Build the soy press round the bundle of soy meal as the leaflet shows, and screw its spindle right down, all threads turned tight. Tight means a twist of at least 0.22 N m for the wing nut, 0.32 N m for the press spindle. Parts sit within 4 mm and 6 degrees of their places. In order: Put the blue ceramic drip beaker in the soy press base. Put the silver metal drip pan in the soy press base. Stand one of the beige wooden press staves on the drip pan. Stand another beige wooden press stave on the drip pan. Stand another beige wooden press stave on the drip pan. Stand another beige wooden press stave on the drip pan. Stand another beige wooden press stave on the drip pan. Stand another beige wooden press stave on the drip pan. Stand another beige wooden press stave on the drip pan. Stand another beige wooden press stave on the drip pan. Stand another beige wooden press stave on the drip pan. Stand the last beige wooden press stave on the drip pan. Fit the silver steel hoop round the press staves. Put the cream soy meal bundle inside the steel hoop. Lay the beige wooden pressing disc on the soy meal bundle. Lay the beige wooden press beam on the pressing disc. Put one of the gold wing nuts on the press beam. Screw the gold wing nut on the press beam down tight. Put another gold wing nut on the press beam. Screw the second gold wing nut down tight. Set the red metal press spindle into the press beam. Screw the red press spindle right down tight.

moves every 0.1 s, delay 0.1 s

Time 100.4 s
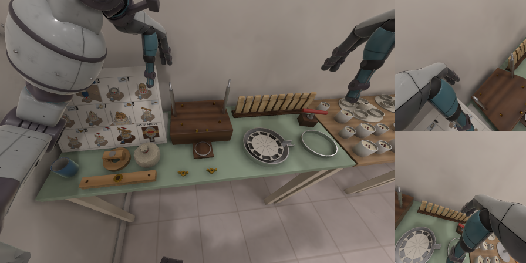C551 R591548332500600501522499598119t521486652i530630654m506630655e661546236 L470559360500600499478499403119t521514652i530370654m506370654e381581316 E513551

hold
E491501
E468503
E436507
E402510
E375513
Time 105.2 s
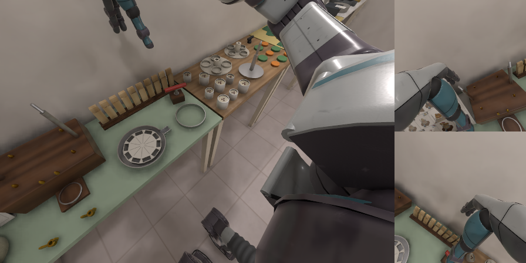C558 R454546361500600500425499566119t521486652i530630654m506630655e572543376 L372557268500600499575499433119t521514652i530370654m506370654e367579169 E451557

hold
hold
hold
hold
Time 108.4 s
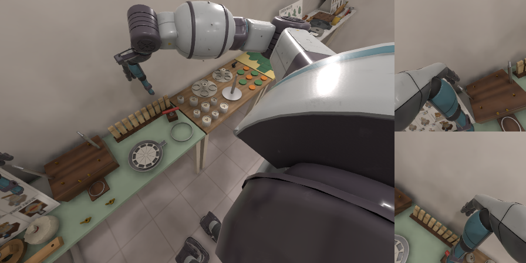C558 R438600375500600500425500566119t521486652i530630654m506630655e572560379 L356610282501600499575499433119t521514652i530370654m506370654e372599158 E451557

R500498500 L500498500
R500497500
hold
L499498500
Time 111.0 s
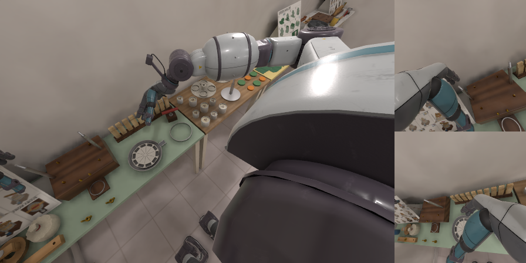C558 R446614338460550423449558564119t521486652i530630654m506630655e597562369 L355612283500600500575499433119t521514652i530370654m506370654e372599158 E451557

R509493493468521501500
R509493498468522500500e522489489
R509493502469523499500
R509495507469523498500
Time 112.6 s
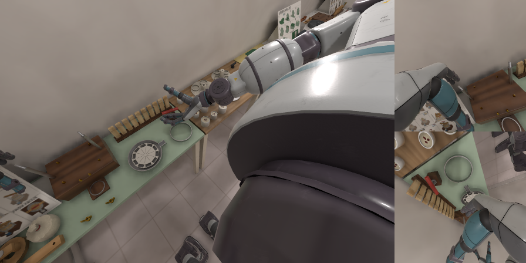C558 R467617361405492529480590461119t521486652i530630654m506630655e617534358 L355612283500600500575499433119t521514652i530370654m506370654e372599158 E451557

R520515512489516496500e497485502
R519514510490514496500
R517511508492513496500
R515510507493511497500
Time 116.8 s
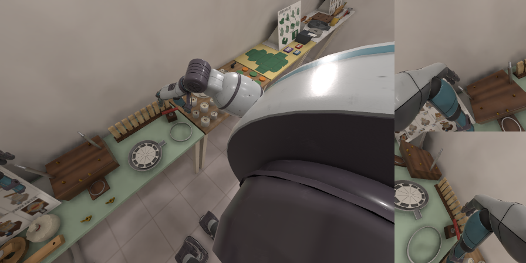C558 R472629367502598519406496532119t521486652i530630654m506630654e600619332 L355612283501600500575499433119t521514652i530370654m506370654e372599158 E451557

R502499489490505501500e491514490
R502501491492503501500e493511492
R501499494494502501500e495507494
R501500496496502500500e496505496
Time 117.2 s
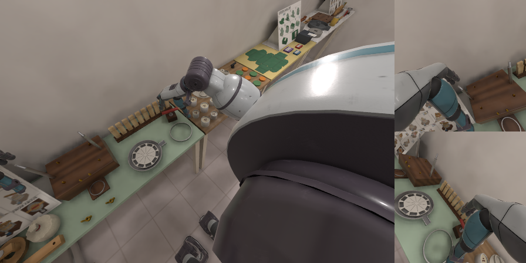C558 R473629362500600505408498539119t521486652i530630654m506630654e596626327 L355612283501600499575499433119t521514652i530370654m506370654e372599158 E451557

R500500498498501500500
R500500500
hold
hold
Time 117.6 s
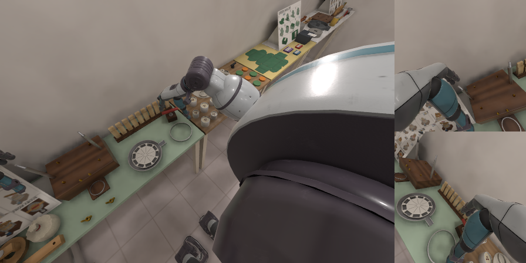C558 R473629360500600500409500541119t521486652i530630654m506630654e595627326 L355612283501600500575499433119t521514652i530370654m506370654e372599158 E451557

hold
E508497
E529490
E562479
E596467
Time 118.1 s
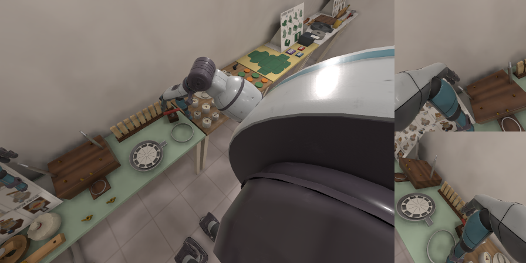C557 R478629361500600500410500544119t521486652i530630654m506630654e598627323 L357612288500600500572499431119t521514652i530370654m506370654e370599162 E453557

E622458
E636453
E635453
E619458
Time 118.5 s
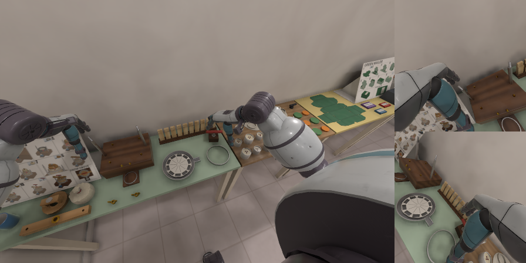C548 R537632356500600500439500579119t521486652i530630654m506630654e628630268 L396615343500600499535499406119t521514652i530370654m506370654e352602224 E479548

E590468
E554481
hold
hold
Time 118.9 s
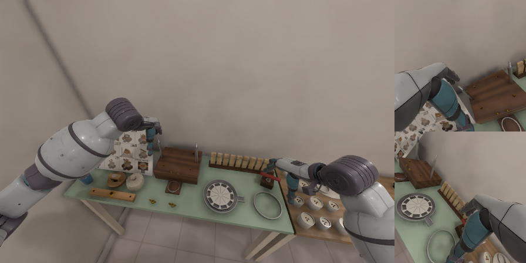C539 R586635327500600500477500597119t521486652i530630654m506630654e633633209 L453618374500600499492499400119t521514652i530370654m506370654e363606285 E504539

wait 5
Li501500500
Li502500500m501500500
Li503500500m502500500
Lm503500500
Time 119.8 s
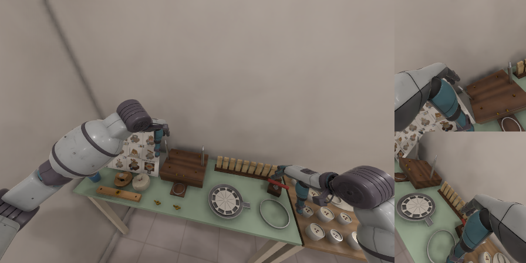C539 R589635324500600500481500598119t521486652i530630654m506630654e632634205 L457619376500600499489499401119t521514652i531371654m506370654e365606289 E506538

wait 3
Li501500500
hold
Ri501500500
Ri502500500m501500500
Ri503500500m502500500
Rm503500500
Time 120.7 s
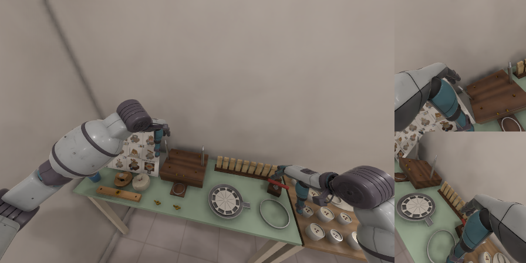C539 R589635324500600500481500598119t521486652i531629654m506630655e632634205 L457619376500600499489499401119t521514652i534371654m509370654e365606289 E506538

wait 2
Ri501500500
hold
L499499500t500498501i500505501m500502500
L493493500500498500500t500495501i500508501m500506500
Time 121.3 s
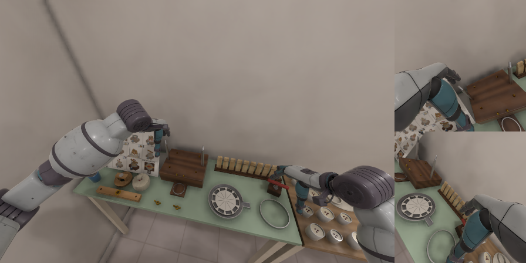C539 R589635324500600500481500598119t521486652i534629654m509630654e632634205 L457619376500600499489499401119t521514652i534371654m509370654e365606289 E506538

L483489499500496500500t500492501i500510500m500509500
L464496498500492500500t500490501i500510500m500510500
L446507497500488500500t500489501i500510500m500510500
R499500499 L438516497500485500500i500510500m500511500
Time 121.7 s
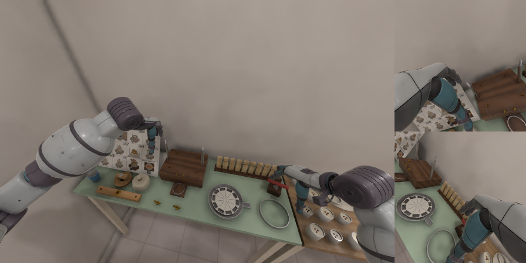C539 R589635324500600500481500598119t521486652i534629654m509630654e632634205 L449616375500600499495499400106t522507653i534383654m509379654e361603286 E506538

L437521497500485500500i500505500m500511500e467482460
L438525498500485501500t500498498i500505500m500505500e469480461
L439525498501485501500t500495499m500504500e472478462
L440527497501486501500t500499500i500501500m500501500
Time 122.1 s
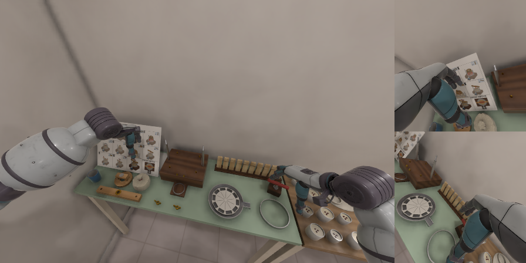C539 R589635324500600500481500598119t521486652i534629654m509630654e632634205 L420626374500600499520499402085t522497654i534393655m509391654e347596269 E506538

L439526497500486500500t500495501i500504500m500506500
L438526497500485500500t500499500i500501500m500501500
L439526498501485501500t500497499
L440527498501486501500i500498500e486477479
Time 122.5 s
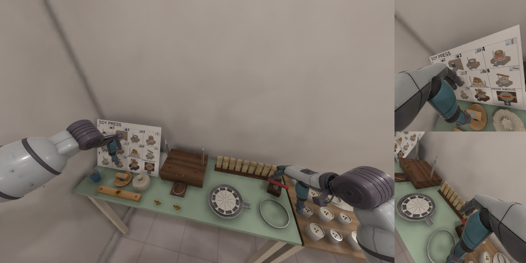C539 R589635324500600500481500598119t521486652i534629654m509630654e632634205 L394637373500600500540500408078t522493654i534395655m509395654e338587256 E506538

L440527497500486501500t500499500i499500500m500501500e488477483
L440527498500486501500t500498500i500499500m501500500e491482487
L441530498500486501500
L445535497500487500500m500499500
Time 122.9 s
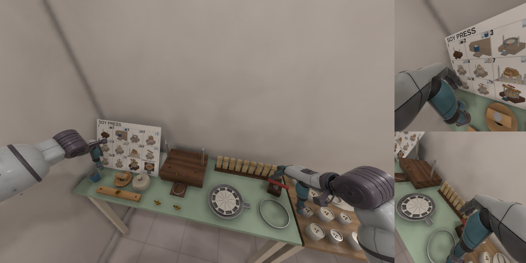C539 R589635324500600500481500598119t521486652i534629654m509630654e632633204 L368649372500600500558500419077t522491653i533394655m509394654e333577248 E506538

L453535498501488500500
L469531499501492501500
L486524499
L496512500500499501500
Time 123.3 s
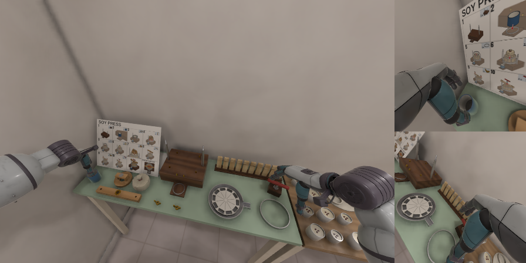C539 R589635323500600500481500598119t521486652i534629654m509630654e632633204 L351662371500600500569500428076t522490653i534394655m509393654e333579245 E506538

hold
L501500500
hold
hold
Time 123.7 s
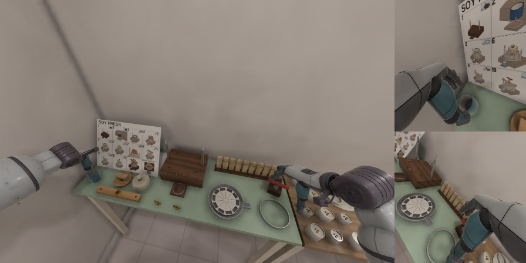C539 R589635324500600500481500598119t521486652i534629654m509630654e632633204 L351664371499600500569500428076t522490653i534394655m509393654e333581245 E506538

hold
L500506499
L501511498501500500500
L501518498
L501520499t499498500i500502500m500502500
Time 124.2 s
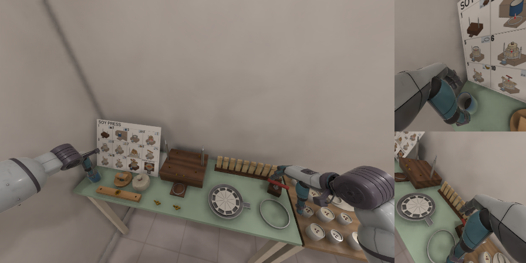C539 R589635324500600500481500598119t521486652i534629654m509630654e632633204 L351666371499600500569501428076t522490653i534394655m509393654e334583244 E506538

L501519499t499494500i500505500m500505500
L500514500
L500507500t500495500i500505500m500505500
Lt500496500i500505500m500505500
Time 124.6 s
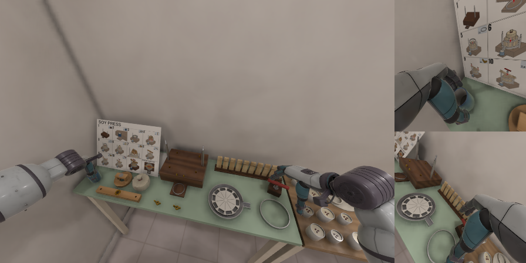C539 R589635323500600500481500598119t521486652i534629654m509630654e632633204 L351673370499600501569501428070t521487653i534397655m509397654e336588244 E506538

L500500499t500496500i500505500m500505500
Lt500496500i500505500m500505500
Lt500496500i500505500m500505500
Lt500496500i500505500m500505500
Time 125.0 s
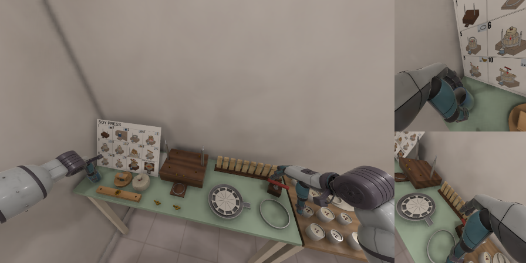C539 R589635324500600500481500598119t521486652i534629654m509630654e632633205 L351674370499600501569501428059t521482653i534403655m509403655e336588244 E506538

Lt500496500i500505500m500505500
Lt500496500i500505500m500505500
Lt501500500i500501500m500501500
Lt501494499i500502499m500502499
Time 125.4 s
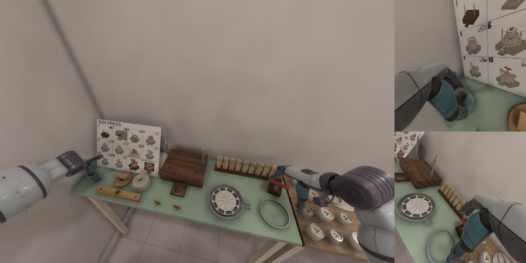C539 R589635324500600500481500598119t521486652i534629654m509630654e632633204 L351674370499600501569501428050t521479653i534409655m509409655e336588244 E506538

Lt501488498i499504499m500504498
Lt501485498i499507499m500506498
L500498500
L502491500t500486498i499508499m500507499
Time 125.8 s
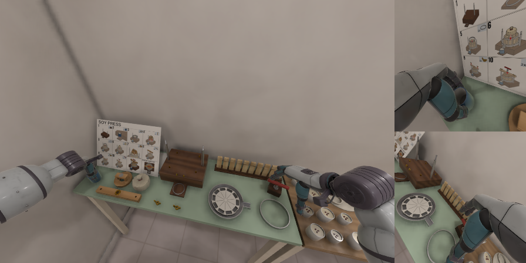C539 R589635323500600500481500598119t521486652i534629654m509630654e632633204 L351674370499600501569501428048t522477653i534408655m509409654e336588244 E506538

L506482500500503500500
L522474497500513500500e490469499
L539470495500524500500m500507498
L551473493500530500500
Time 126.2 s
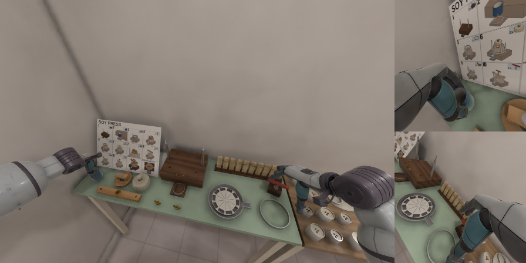C539 R589635324500600500481500598119t521486652i534629654m509630654e632634205 L358667370499600501560502420048t521477653i534409655m509409655e334582244 E506538

L556482491499533500500
L558485492499534499500
L557486493499535499500
L558488492500535498500
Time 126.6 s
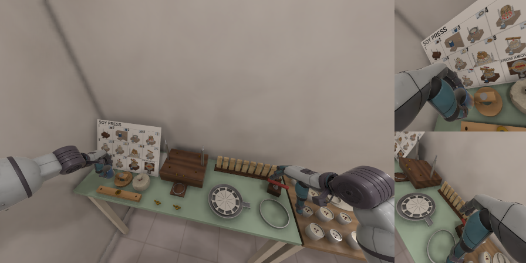C539 R589636324500600500481500598119t521486652i534629654m509630654e632634205 L381659367498600501516501401048t521477653i534409655m509409654e330570244 E506538

L557489492500535498500
L558489492499534499500
L558489493499534499500
L559489493500535498500
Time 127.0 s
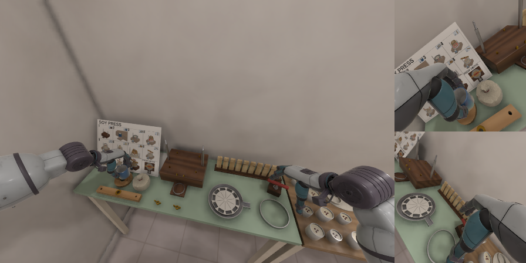C539 R589635324500600500481500598119t521486652i534629654m509630654e632634205 L405654363499600501466500406048t521477653i534409655m509409654e331571247 E506538

L558489493500535498500
L558489492499535499500
L558489493499535499500
L559489493499534499500
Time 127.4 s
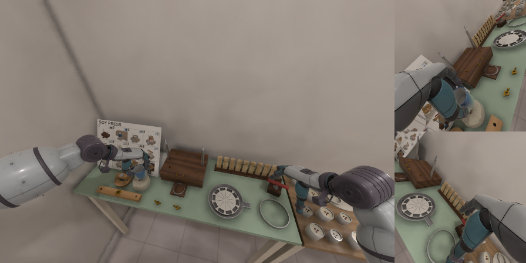C539 R589635324500600500481500598119t521486652i534629654m509630654e632634205 L429649360500600501425500434047t521477653i534409655m509409654e336583255 E506538

L559490493499534499500
L559493493499535499500
L559499493499535499500
L557511493499534500500
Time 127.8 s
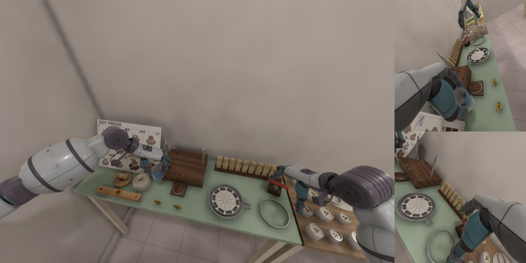C539 R589635324500600500481500598119t521486652i534629654m509630654e632634205 L454646356501600500402501479047t521477653i534409655m509409654e348598270 E506538

L554523493499531500500
L541538495499524500500
L527546497499515500500
L512541498499507500500
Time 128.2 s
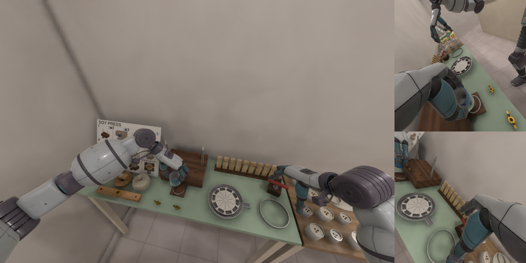C539 R589636324500600500481500598119t521486652i534629654m509630654e632634205 L473658354501600499402501519047t521477653i534409655m509409654e366611285 E506538

L504527499
L500512500
L500504500
hold
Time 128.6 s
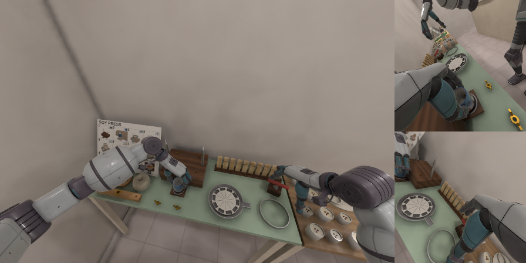C539 R589635324500600500481500598119t521486652i534629654m509630654e632634205 L475668353501600498403501522047t521477653i534409655m509409654e372616286 E506538

hold
hold
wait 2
L500501499500501500500
L500502499
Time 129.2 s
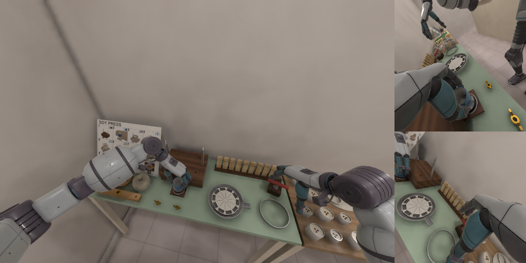C539 R589636324500600500481500598119t521486652i534629654m509630654e632634205 L475668353501600499403501522047t521477653i534409655m509409654e371616286 E506538

L501504499
L500504500
L500505500
L500505500
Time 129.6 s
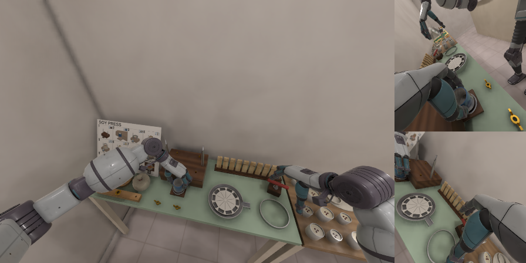C539 R589636324500600500481500598119t521486652i534629654m509630654e632634205 L475670353501600498403501523047t521477653i534409655m509409654e372617286 E506538

L500505500
L500505500
hold
L500502500
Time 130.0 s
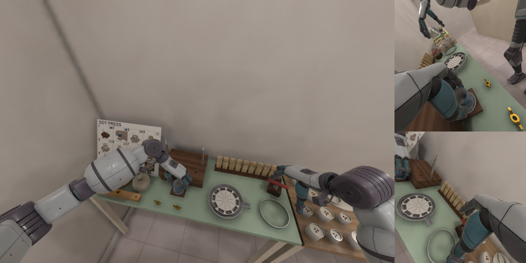C539 R589635324500600500481500598119t521486652i534629654m509630654e632634205 L475672353501600498403501523047t521477653i534409655m509409654e372617285 E506538

L500500500
hold
hold
hold
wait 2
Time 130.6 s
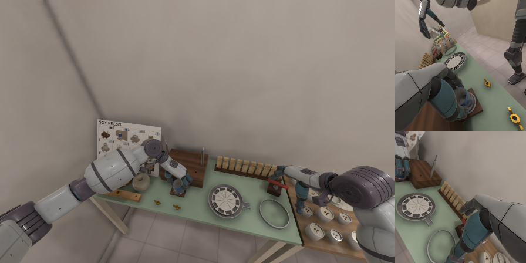C539 R589636324500600500481500598119t521486652i534629654m509630654e632634205 L475672353501600498403501523048t521478653i534409655m509409654e372617285 E506538

Lt500493499i500504499m500503499
Lt500501500i500501500m500501500
Li500499500m500499500
hold
Lt501500500i500499500m500499500
Lt500501500i500498500m500499500
Lt500505500i500494500m500494500
Lt500509500i500491500m500490500
Li500491500m500490500
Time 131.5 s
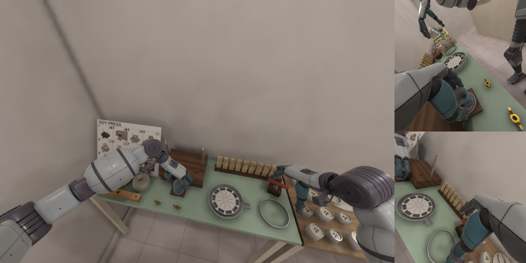C539 R589636324500600500481500598119t521486652i534629654m509630654e632634205 L475672353501600498403501523054t521481653i534405655m509406654e372617285 E506538

Lt500504500
Lm500498500
hold
R500499500t500503501i500494501m500497500 L500495500
R500496500t500506501i500490501m500493500 L500487500
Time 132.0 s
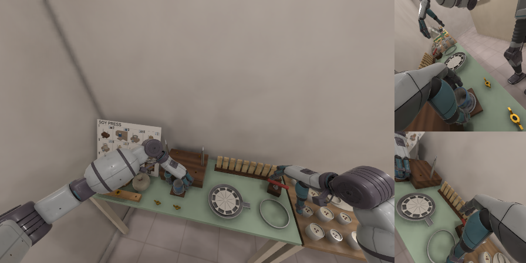C539 R589636324500600500481500598119t521486652i534629654m509630654e632634205 L475672353501600498403501523071t521488653i534397655m509397654e372617285 E506538

R498493501501497500500t500509501i500489500m500490500 L505477498500497499500t500495500i500503500m500503500
R494492503502494500500t500510501i500490500m500489500 L512470494500492497500t500492500i500507500m500507500
R491494504503490501500t500511500i500490500m500489500 L525472488500485493500t500489500i500510500m500510500
R488498505504486502500t500511500i500490500m500489500 L540482481500476488500t500496500i500506500m500506500
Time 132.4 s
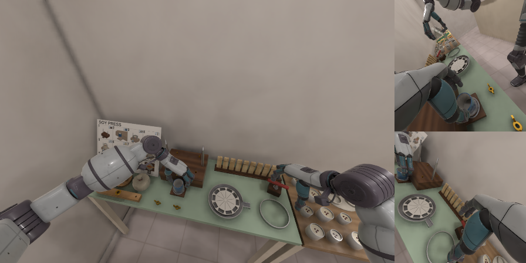C539 R588633325500600502477499597102t522496653i534616654m509620654e633633206 L478663352503600499402503518064t521484653i534400655m509400655e370616285 E506538

R487504506504484502500t500510500i500489500m500489500 L550493476500470485500t501497500i500501500m500501500
R486506507505484502500t500510500i500489500m500489500 L552500474502468484500t500501500i500501500m500501500
R487507507505485503500t500511500i500489500m500489500 L550505475505470484500t500498500i500504500m500504500
R488508506504485503500t500510500i500489500m500489500 L546511476507473486500t500496500e528552441
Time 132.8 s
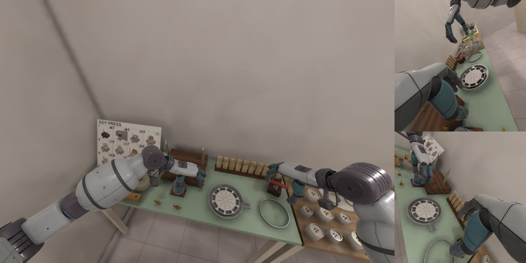C539 R583634328497600507456492589075t522509654i534602655m509606654e634632207 L497658344520598504404520478053t521478653i534405655m509405654e371625273 E506538

R489509506504486503500t500509500i500495500m500489500 L542515479507475488500i500502500m500502500e542558433
R488510507504485503500t500509500i500495500m500495500 L530519484505482491500t501500500i500501500m500501500
R487512507504484503500t500508500i500497500m500495500 L517521490504489495500t500501500
R486512508504483504500t500503499i500496499m500497499e496504510 L507515497t500496499i499503499m500503499
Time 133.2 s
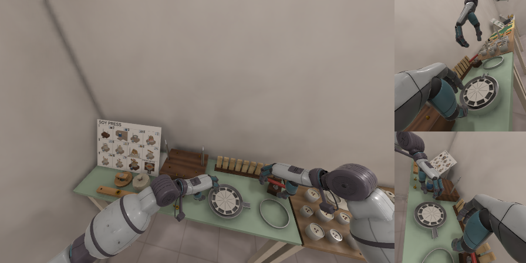C539 R578637330492599512440486579054t522519654i534593655m509594655e634632208 L514663336532593518420537452046t521475653i534409655m509409654e385645250 E506538

R485514509503483504500t500499500i500499500m500499500e494506512 Lt500499500i500501500m500501500
R485514509503483504500t500501500m500499500 Lt500498500i500501500
R486513509503483505500t500506499i500498500m500498500 Lt500501500i500499500
R487515508502483505500t500501500i500500501m500499500 Lm500499500
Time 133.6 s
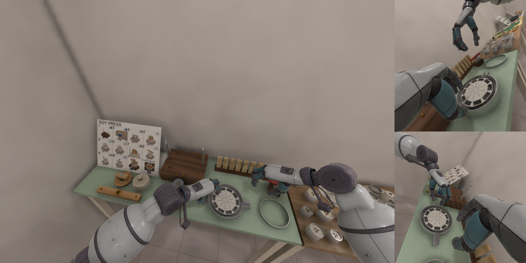C539 R571643334483598514422478558046t522524653i534590654m509591654e633633213 L517667335533592523425540448043t522474653i534411654m509411654e388648245 E506538

R487515508502483505500t499500500i500501500 Li500499500
R486516508502483505500i500501500
R486516509502483505500
R486517509501483505500
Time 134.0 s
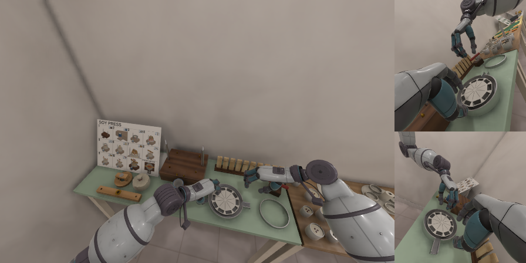C539 R564649337473595512411470536044t521526653i534590655m509590654e630636221 L516667335533592523425540448044t522475653i534410654m509410654e388648245 E506538

R486519509501483505500
R487521509501483505500
R488522508500484504500
R490521506500488503500
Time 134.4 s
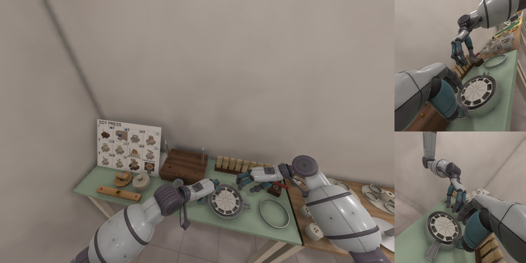C539 R558657341463593506408463511044t521526653i534590655m509590654e624638232 L516667335533592523425540448045t522475653i534410654m509410654e388648245 E506538

R493518505500492502500
R496513502500496501500
R499508501
R500505499
